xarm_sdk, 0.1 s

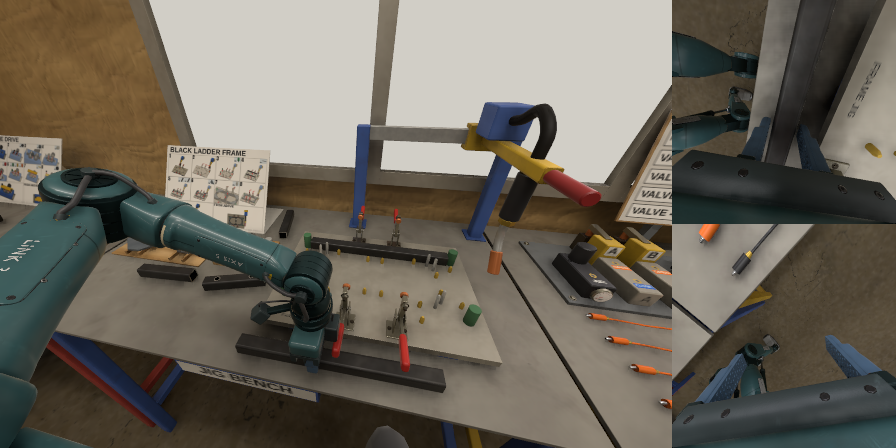R 192 -496 73, 1 0 -100, -50 -87 0, 110. L 337 100 13, -1 0 -100, 100 2 -1, 38. Base. Camera 117 17 465, 83 16 -54, 19 -98 0
right.set_servo_cartesian([192.1, -495.7, 72.6, -179.8, -0.6, -29.8])
right.set_gripper_position(850)
left.set_servo_cartesian([336.9, 99.8, 13.3, -179.2, 0.1, 90.9])
left.set_gripper_position(293)
base.move(0.0, 0.0, 0.0)

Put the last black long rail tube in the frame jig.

right.set_servo_cartesian([192.3, -495.7, 72.8, -179.8, -0.6, -29.8])
left.set_servo_cartesian([336.8, 98.9, 11.1, -179.2, 0.1, 90.9])
left.set_gripper_position(145)
